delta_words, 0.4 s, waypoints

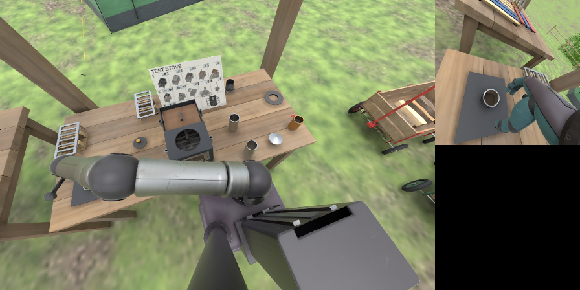R -625 685 160, 1 100 0, -98 1 21, 68, tips 15 6 124, 24 88 125, 6 88 125, -10 40 66, -22 39 60. Base. Camera 801, 0 90 44, 100 0 0

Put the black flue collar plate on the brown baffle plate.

R left 36 down 12 near 14 cw 2 open 1t500500500i500500500m500500500r500500500l500500500 B500500500
